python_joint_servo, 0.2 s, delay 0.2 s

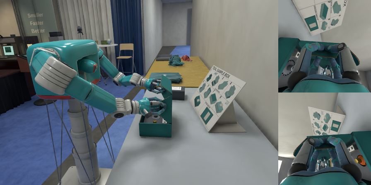R joints 71 68 -106 108 -51 -45 6, 574 -249 978, 89 43 -13, -39 59 -71, 2, tips 0 -7 122, 7 0 122, 0 9 122, -9 0 121. L joints 33 16 -43 98 -16 -39 -87, 579 14 972, 89 -43 -16, 41 58 70, 3, tips 0 11 119, 11 0 120, 0 -6 121, -6 0 119. Torso joints 477. Base. Camera 583 -1006 1319, -15 93 -34, 99 14 -5
right.servo_j([1.247, 1.181, -1.847, 1.891, -0.886, -0.777, 0.103])
right.gripper.move(0.002)
right.move_thumb(0.000, -0.007, 0.122)
right.move_index(0.007, 0.000, 0.122)
right.move_middle(0.000, 0.009, 0.122)
right.move_ring(-0.009, 0.000, 0.121)
left.servo_j([0.570, 0.281, -0.748, 1.708, -0.277, -0.688, -1.513])
left.gripper.move(0.003)
left.move_thumb(0.000, 0.011, 0.119)
left.move_index(0.011, 0.000, 0.120)
left.move_middle(0.000, -0.006, 0.121)
left.move_ring(-0.006, 0.000, 0.119)
torso.move(0.477)
base.move(0.000, 0.000, 0.000)

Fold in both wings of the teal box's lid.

right.servo_j([1.254, 1.016, -1.823, 1.978, -0.490, -1.169, -0.186])
right.gripper.move(0.000)
right.move_thumb(0.001, 0.011, 0.110)
right.move_index(-0.019, 0.000, 0.101)
right.move_middle(0.002, -0.019, 0.101)
right.move_ring(0.011, 0.000, 0.106)
left.servo_j([0.516, 0.023, -0.715, 1.621, -0.636, -0.886, -1.436])
left.gripper.move(0.000)
left.move_thumb(0.000, 0.001, 0.114)
left.move_index(-0.009, -0.004, 0.106)
left.move_middle(0.000, 0.019, 0.100)
left.move_ring(0.014, 0.000, 0.103)
torso.move(0.479)
